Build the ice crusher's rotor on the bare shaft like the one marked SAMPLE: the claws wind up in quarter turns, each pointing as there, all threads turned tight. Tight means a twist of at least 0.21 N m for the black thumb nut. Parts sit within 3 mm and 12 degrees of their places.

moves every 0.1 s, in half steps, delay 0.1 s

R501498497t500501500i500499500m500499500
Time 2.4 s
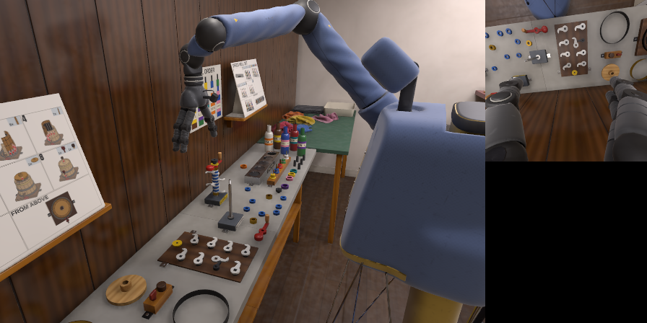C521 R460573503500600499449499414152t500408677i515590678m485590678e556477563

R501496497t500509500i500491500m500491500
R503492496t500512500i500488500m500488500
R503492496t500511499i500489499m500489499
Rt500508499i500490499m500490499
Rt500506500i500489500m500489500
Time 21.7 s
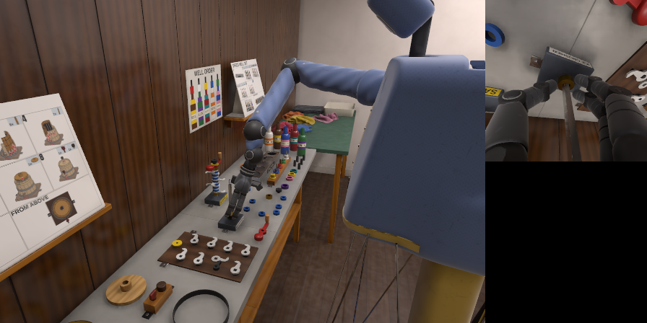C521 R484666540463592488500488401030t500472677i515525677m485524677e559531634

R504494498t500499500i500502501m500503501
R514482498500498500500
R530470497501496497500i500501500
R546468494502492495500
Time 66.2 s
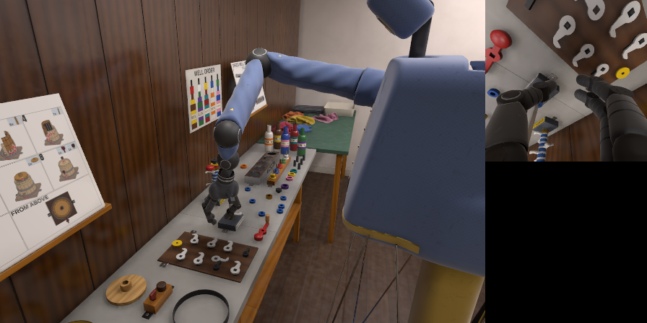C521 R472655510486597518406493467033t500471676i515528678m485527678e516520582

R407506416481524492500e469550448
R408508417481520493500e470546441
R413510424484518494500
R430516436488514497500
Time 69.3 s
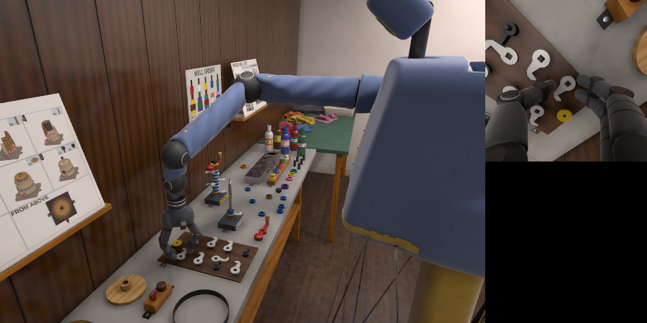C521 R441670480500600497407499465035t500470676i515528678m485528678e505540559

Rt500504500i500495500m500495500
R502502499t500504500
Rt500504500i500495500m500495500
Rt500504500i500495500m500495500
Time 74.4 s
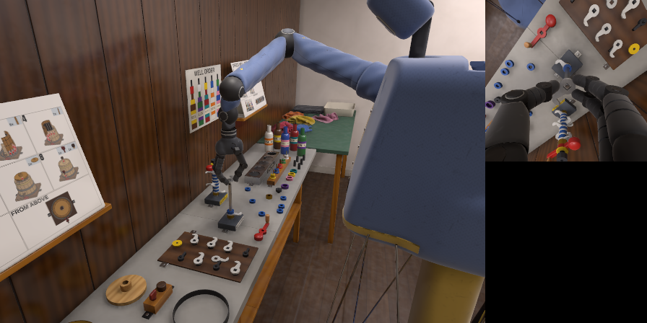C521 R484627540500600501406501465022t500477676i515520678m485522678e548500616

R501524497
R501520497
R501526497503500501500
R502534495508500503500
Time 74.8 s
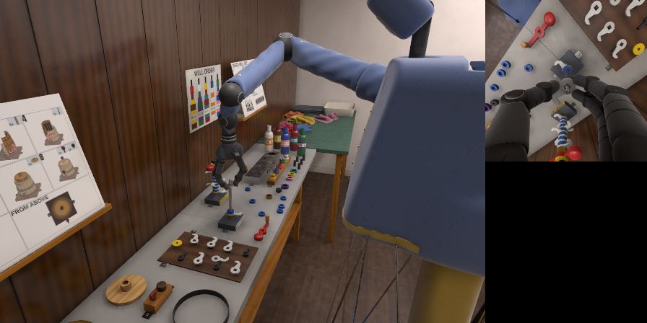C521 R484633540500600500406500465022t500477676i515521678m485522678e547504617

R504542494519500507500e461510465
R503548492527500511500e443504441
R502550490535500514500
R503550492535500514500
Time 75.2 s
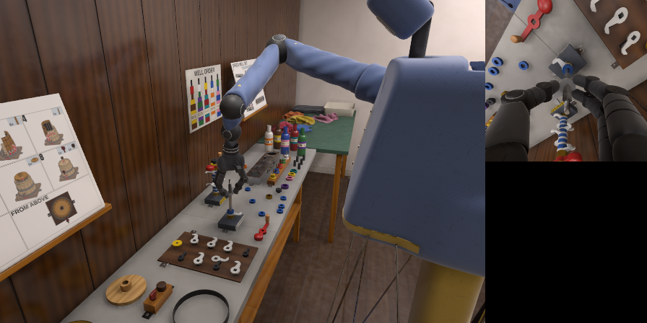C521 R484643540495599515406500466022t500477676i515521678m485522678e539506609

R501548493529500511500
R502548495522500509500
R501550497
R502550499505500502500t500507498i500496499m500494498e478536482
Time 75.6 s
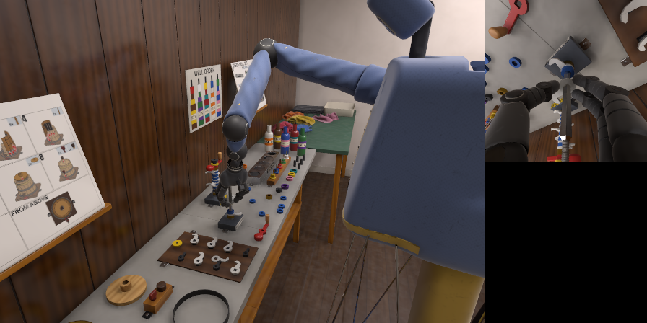C521 R484653539488594533406500466022t500477676i515520677m485521678e526510594

R500538500t500505499i500497500m500495499
R501524497t500506498i500496499
R501510497t500507498i500495499
Rt500508497i500494498
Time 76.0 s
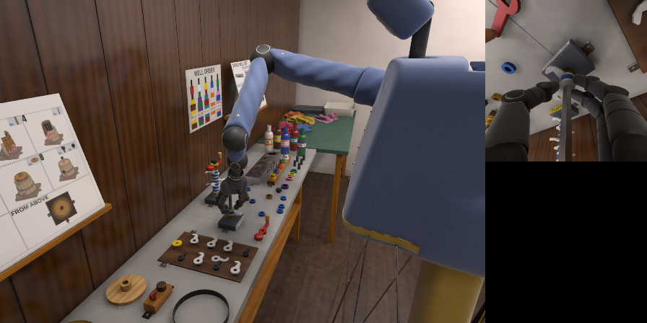C521 R484661539488593534406500466020t500477676i515521678m485518677e522516591

hold
hold
Rt500504499i500497499m500499500
Rt500499500i500500501m500499500
Rt500498500i500502500m500502500
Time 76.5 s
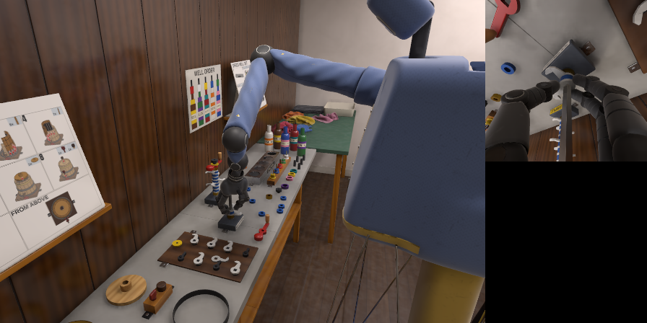C521 R484661539488593534406500466020t500477676i515521678m485518677e522516591

Rt500497500i500503500m500503500
Rt500497500i500504500m500505500
Rt500495500i500506500m500509500
Rt500497500i500504500
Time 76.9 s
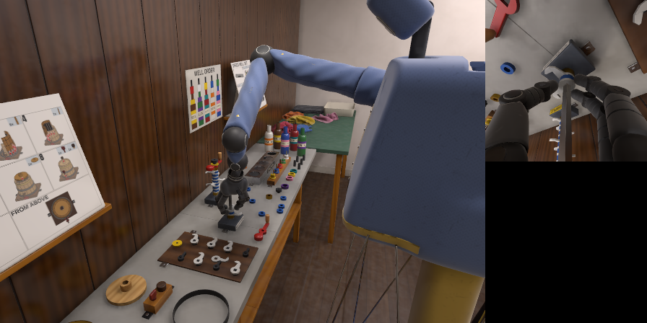C521 R484661539488593534406500466026t500474676i515524678m485521677e522516591

hold
Ri500501500m500502501
hold
R503490492t500501500i500498500
R508476479t500505499i500496499m500497499
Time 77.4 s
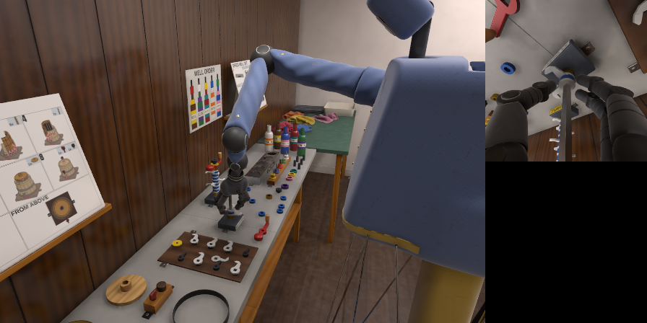C521 R484661539488593534406500466035t500471676i515528678m485528678e522516591

R516466459497500499500t500501500i500499500m500498500
R527468441492500497500t500504499i500497499m500496499e494456469
R547472440489500496500t500499500i500501500m500500501e501446478
R572476455487500495500
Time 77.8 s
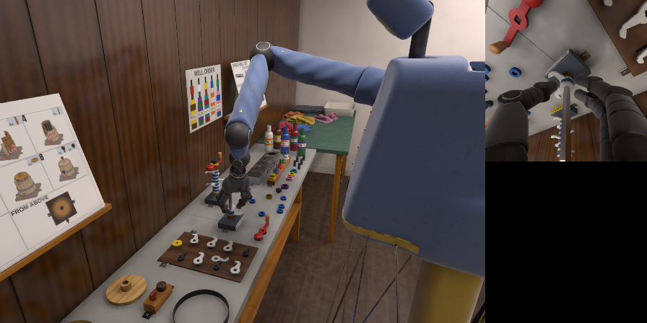C521 R487656532488594532406500466030t500473676i515525678m485526678e521511587

R590482480484500494500t500498501m500501500e538508566
R595490508481502493500
R584500538480502494500
R567508561480500494500
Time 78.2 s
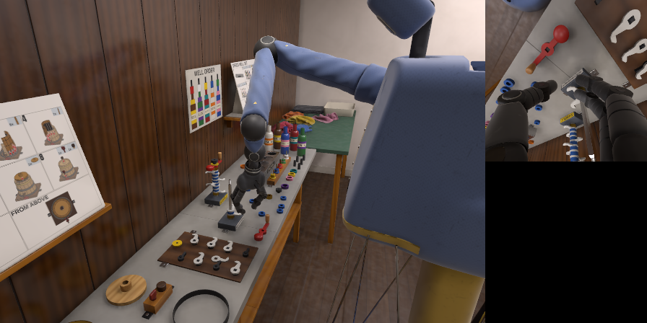C521 R504652527491597522406499466031t500472676i515526678m485526678e528508596

R552516577481500493500e609528632
R536520585483502492500e617530626
R525522590483502492500e624532616
R520528584486500493500e612534597
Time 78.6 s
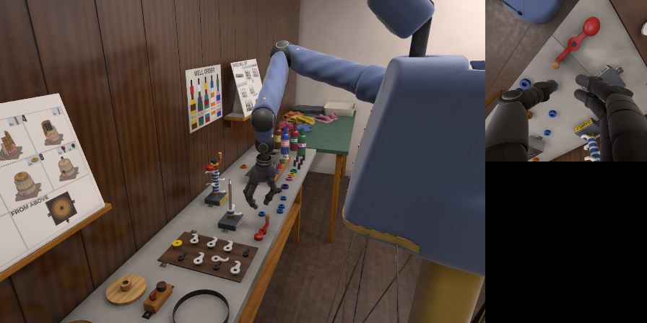C521 R515655542495600508406498466032t500472677i515526678m485526678e548513621

R515530570489500496500e589532571
R509532542
R504532518497500499500
R501524502
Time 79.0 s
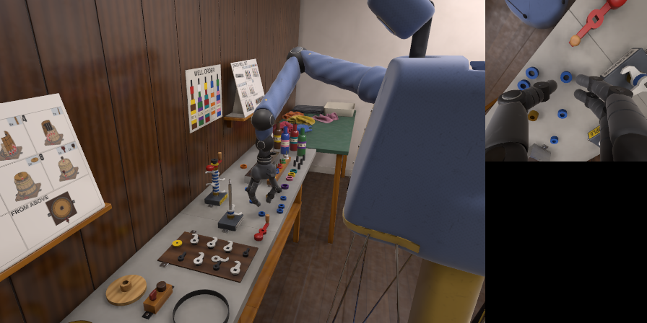C521 R518662557498600500406498467032t500472677i515526678m485526678e566519636

hold
R501500497
hold
hold
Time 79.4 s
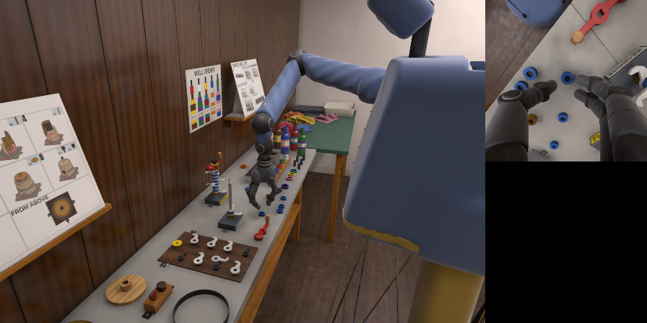C521 R518665558498600499406498467032t500472677i515526678m485526678e566522637

hold
hold
R499496494
hold
hold
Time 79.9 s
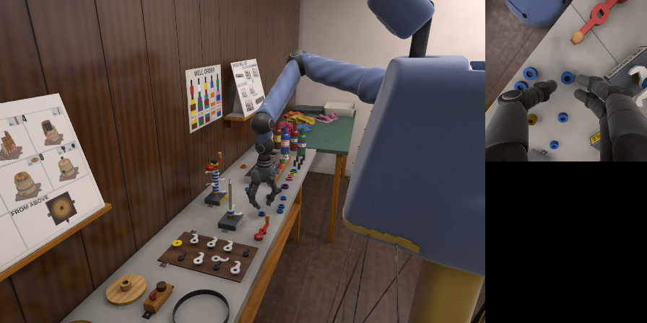C521 R518665557498600499406498467032t500472677i515526678m485526678e566522637

hold
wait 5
R501520497
R502540499
R500544500e495534503
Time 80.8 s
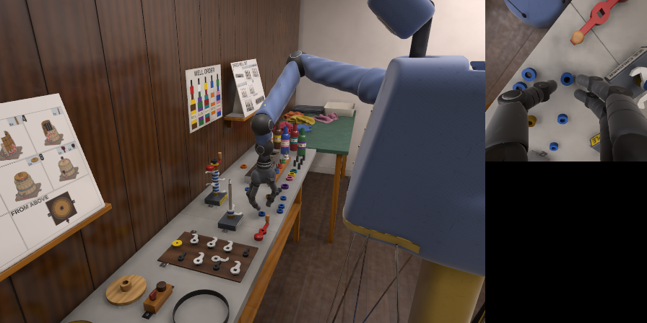C521 R518668557499600500406498467032t500472677i515526678m485526678e566523637

R499532498e496524502
R498526496e496522500
R501520497e503520505
R501512497e505516506
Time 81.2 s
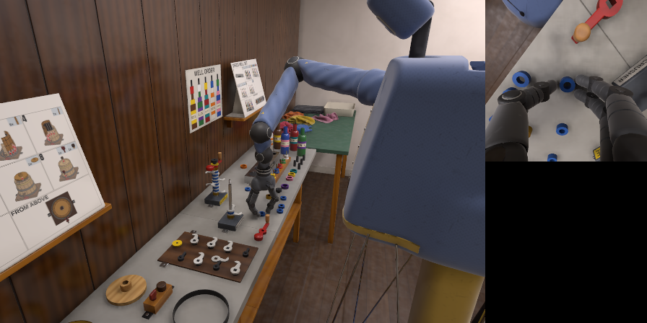C521 R518676558499600500406498467032t500472677i515526678m485526678e563529636

Rt500504500i500497500m500496500e504508505
Ri500496500
Rm500496500
R500506496499502503500t500504500i500496500m500495500
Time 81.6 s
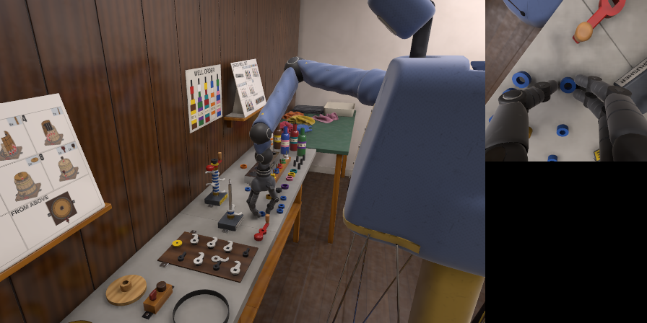C521 R518676558499600500406499467027t500474676i515523678m485523678e563530636

Ri500496500
Rt500504500i500496500m500495500
Rt500499500i500496500m500495500
Rt500500501i500501500m500499500
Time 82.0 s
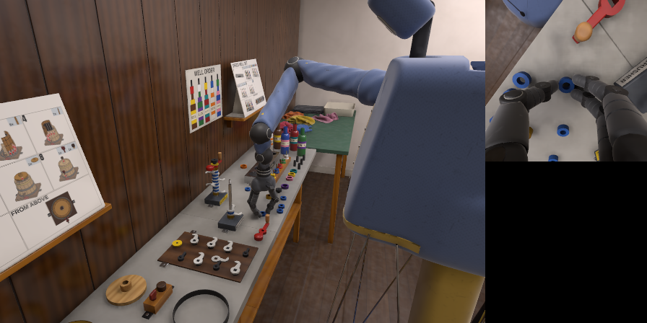C521 R518676558499600500405499467022t500475676i515520678m485519678e563530636

Rt500503499i500499499m500499499
Rt500506499i500498499m500499499
Rm500498499
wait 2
R498496496
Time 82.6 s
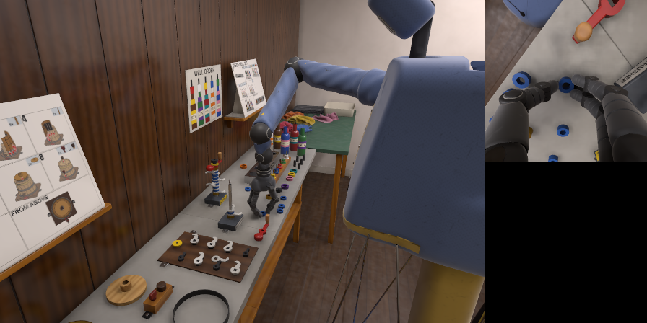C521 R518676558499600500405499467021t500475676i515519677m485518678e563530636

R498486496
R501472497m500497499
R503456496i500497500
R496434495m500496499e513452500
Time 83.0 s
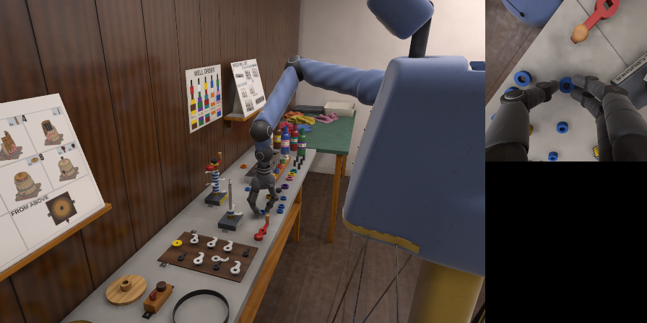C521 R518672558498600499405498467021t500476676i515519677m485519678e564529637

R486412493e514436496
R474396488e511426490
R466388485e508424485
R457382483501500497500e501422478
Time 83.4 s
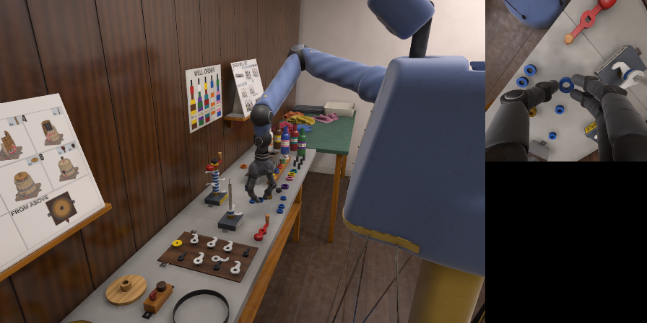C521 R514654556498600499405497467020t500476676i515519678m485519678e567516636

R455384484e498426472
R451386481501500497500e497426470
R446392479e494434468
R440412475501500497500e481450465
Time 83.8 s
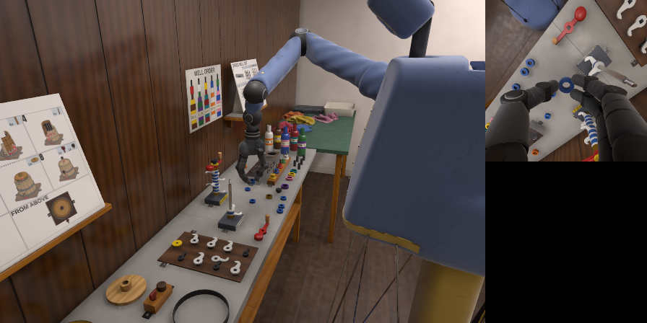C521 R505630553499600500405499467020t500476676i515519678m485519678e566499630

R437436474e472466464
R432468473e458486462
R430492473
R442504476
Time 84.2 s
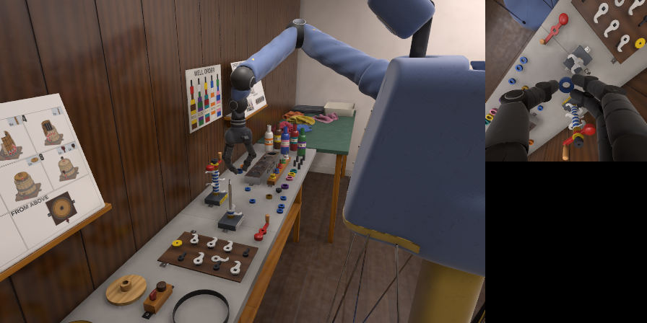C521 R491619548500600500405500467020t500476676i515519678m485519678e561490622

R461506483
R481502489
hold
hold
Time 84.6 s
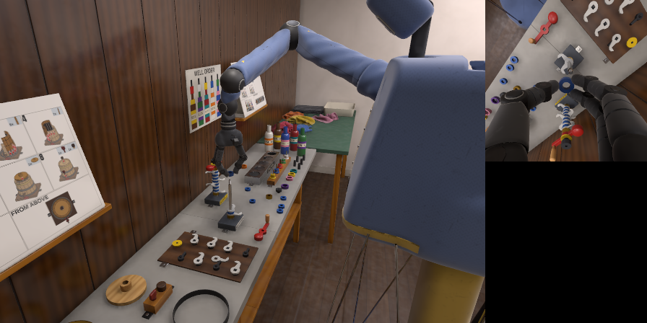C521 R483620545500600500405500467020t500476676i515519678m485519678e554492617

R501498497
hold
hold
hold
Rt500505498i500496498
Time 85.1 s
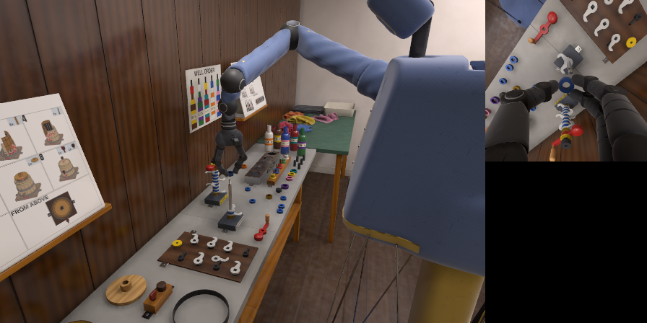C521 R483620545500600500405500467020t500476676i515519678m485519678e553492617

hold
R500498496
R500502482497500499500
R500506467493500499500
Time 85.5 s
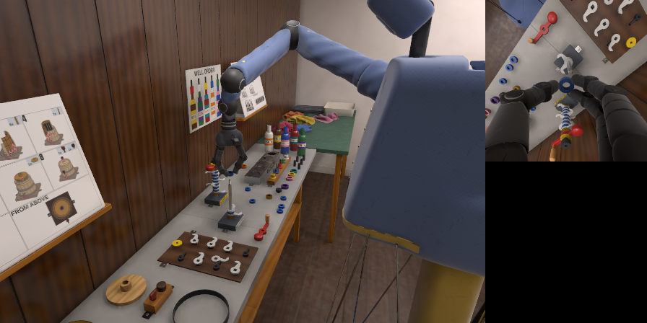C521 R483620545500600500405500467020t500476676i515518677m485519678e553492617

R501510469
R500514482
R501518493e493512499
R503522496e494514501
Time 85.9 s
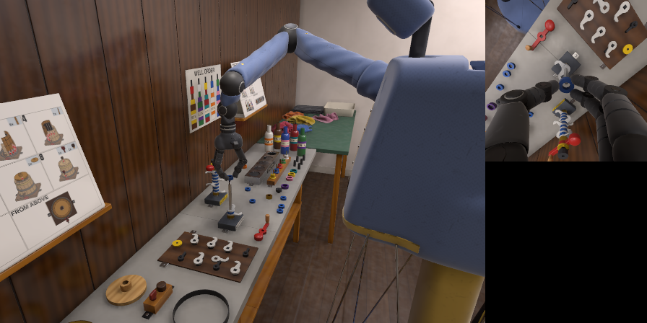C521 R483623540500600497405499467020t500476676i515518677m485519678e551495617

R501528497e493520503
R501534497
R501536497
R501538497
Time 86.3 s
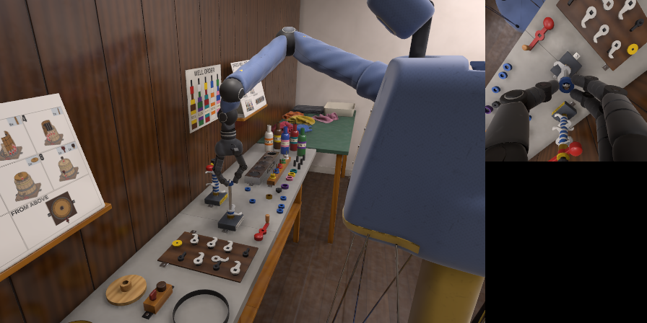C521 R483630540500600497405499467020t500476676i515518677m485519678e550498617

R502540495511500508500
R504542494521500517500e466506470
R506546490531500523500
R507550488534500526500
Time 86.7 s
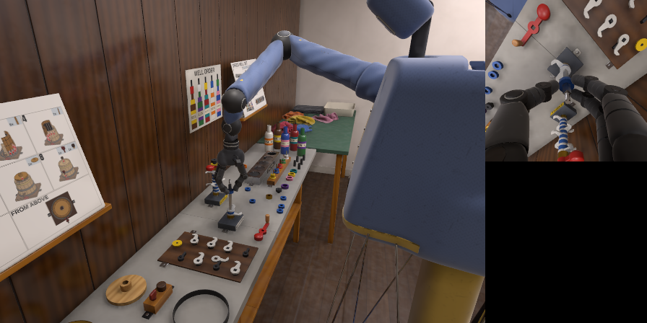C521 R483639540493600506406496467020t500476676i515518677m485518678e545502614

R506550488532500525500
R506546493525500521500t500503500
R502546495515500513500e458528458
R501548497t500502500i500499500e475532479
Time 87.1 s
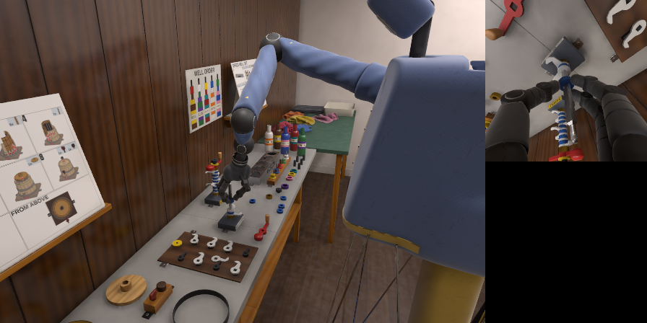C521 R484649539478594526407488466016t500478676i515517677m485515677e532504601

R501540497e486532493
R502526499t500501499e492530502
R501510497e496516502
Rt500502500
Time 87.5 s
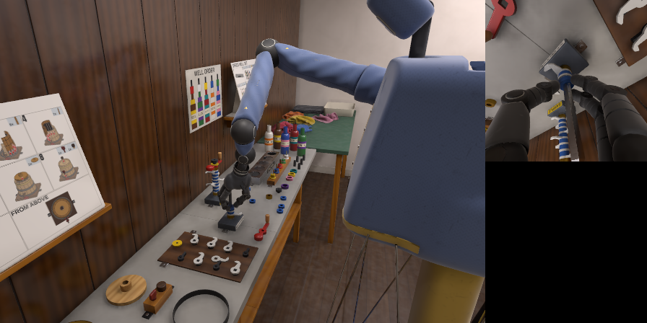C521 R484657539477594527407487466016t500477676i515517677m485515677e528510598

R501500497
hold
hold
Rt500501500
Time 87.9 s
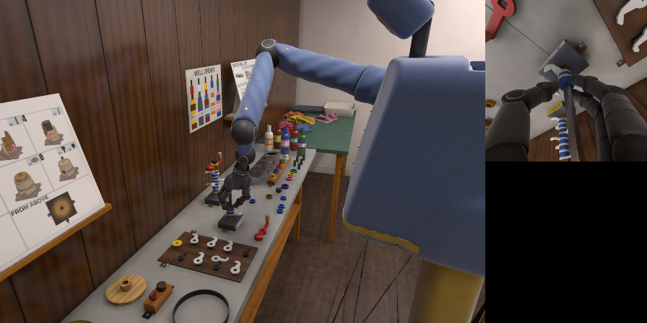C521 R484657539477594527407487466016t500477677i515517677m485515677e528510598

Rt500499500i500501500m500501500
Rt500498500i500502500m500502500
Rt500496499i500504500m500504500
Rt500496499i500505500m500505500
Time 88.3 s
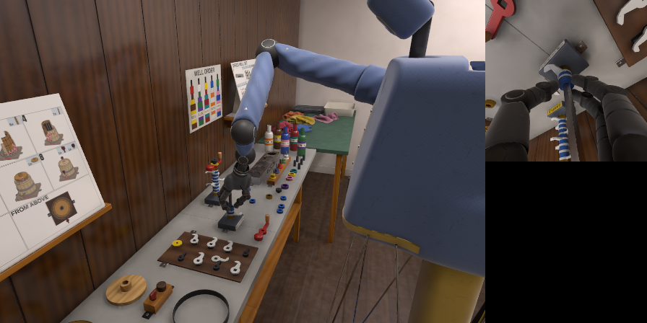C521 R484657539477594527407487466019t500476677i515518677m485516677e528510598

Rt500496500i500506501m500508501
Rt500499501i500505501m500507501
R500496496t500499501i500505501m500506501
R503484488m500504500
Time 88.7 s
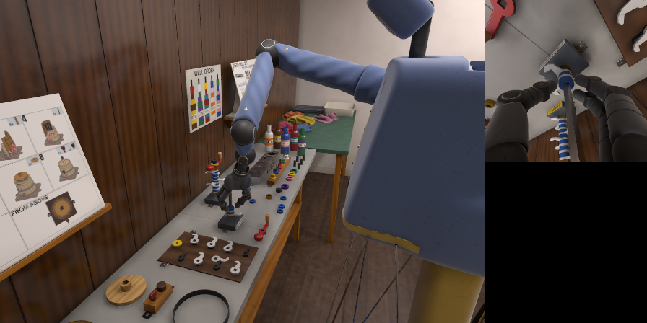C521 R484657539477594527407487466030t500472677i515525678m485524678e528510598

R508472474500502500500t500499500
R513468456496504497500
R513472439493506494500
R500484425489510490500
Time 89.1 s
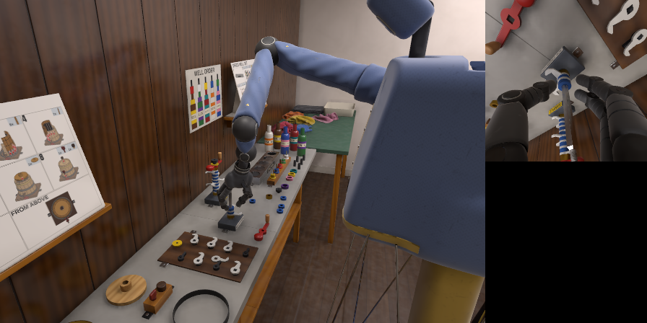C521 R486652533479594525406488468033t500471677i515527678m485527678e527508595

R480496415485514487500e476518472
R456508408481518487500e472536473
R442516406476518487500e473548475
R435524409476518487500e472558478
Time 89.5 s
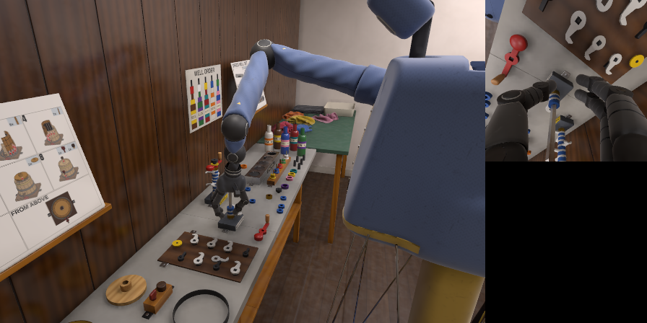C521 R481653515489598516402493479034t500471677i515527678m485527678e522511588

R438526416477516489500e473560475
R448528432483512492500
R464530451488508497500
R480530472493506499500
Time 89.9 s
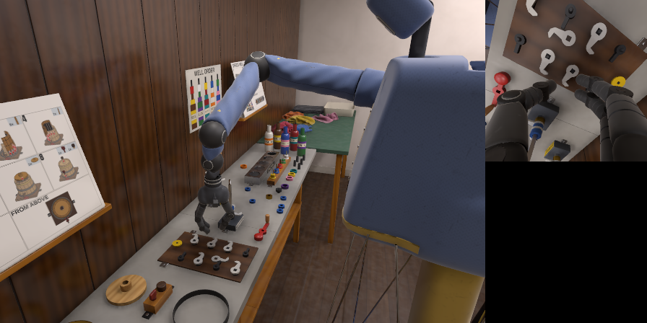C521 R469659499498600503401499490034t500471677i515527678m485527678e516522582

R494530487
R500520496
R501506497498500501500
hold
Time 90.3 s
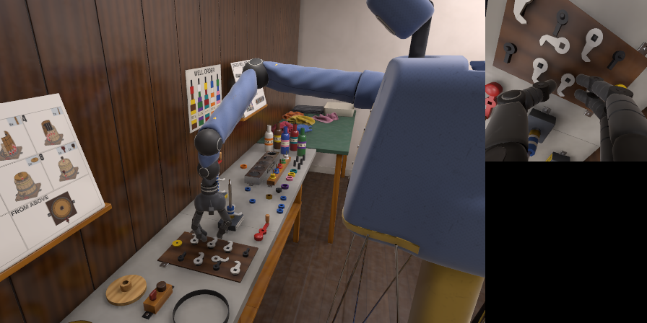C521 R467664496499600501400499492034t500471677i515527678m485527678e514528580

hold
hold
hold
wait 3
R500516500500512500500
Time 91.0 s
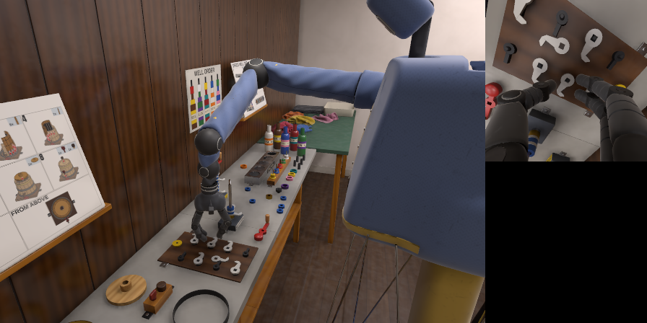C521 R467664496499600500400499492034t500471677i515527678m485527678e514528581

R498532501500524500500e496534502
R500540500500520500500e496534500
R499534498501510502500
R502530499
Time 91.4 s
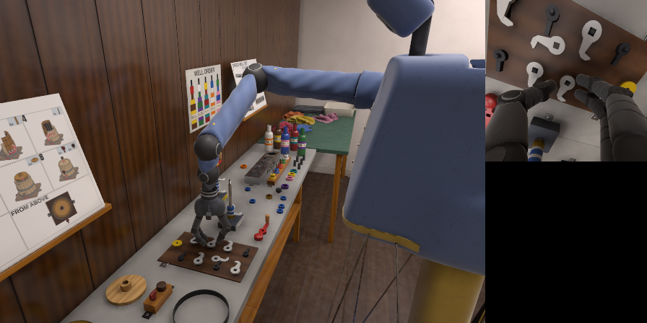C521 R467670497499600500400499504034t500471677i515527678m485527678e514533581

R502524499
R501512497
R501504497
Rt500505500i500495500m500496500
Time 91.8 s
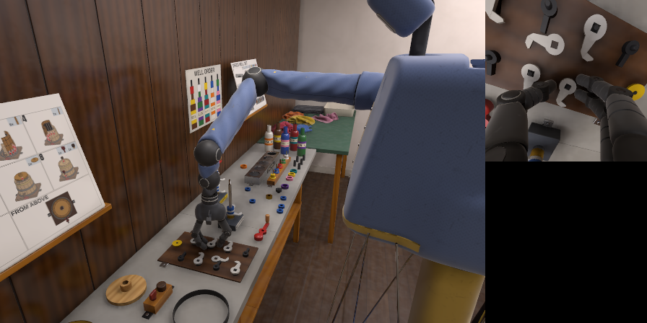C521 R467674497499600500400499505034t500471676i515527678m485527678e513537581

hold
Ri500495500m500496500
Rt500505500i500500499m500496500
Rt500505500i500501500m500501500
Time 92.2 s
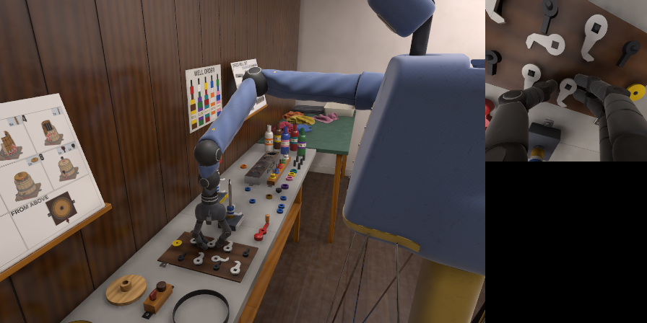C521 R467674497499600500400499505028t500473677i515524678m485524678e513537581

Rt500506500
Rt500506500
Rt500506500
Rt500506500
Rt500507499
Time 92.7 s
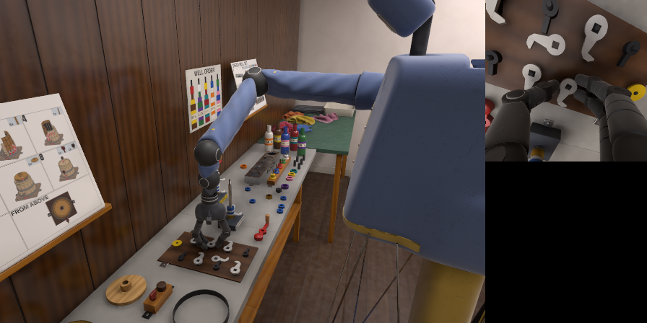C521 R467674497499600500400499505026t500477677i515525678m485526678e513537581

Rt500503499i500498500
Rt500505498i500495499m500496499
Rt500508497i500493498m500493498
Rt500510496i500492497m500493498
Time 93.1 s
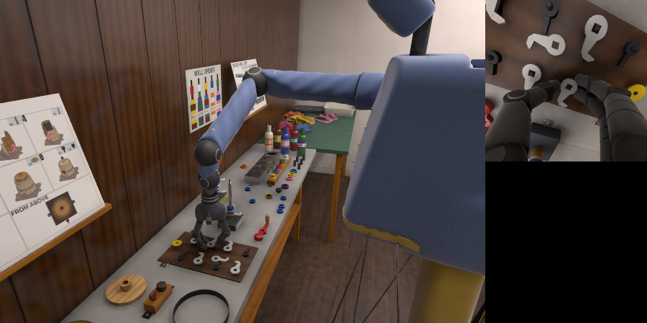C521 R467674497499600500400499505024t500478677i515525678m485526678e513537581

Rt500509497
hold
hold
R499494498
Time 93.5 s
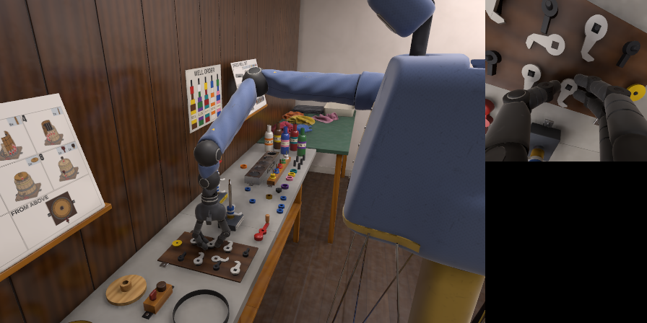C521 R467674497499600500400499505022t500479676i515524678m485524678e513537581

R499482498
R501462497500498500500
R502442499500494500500
R501416497500476500500e509434505
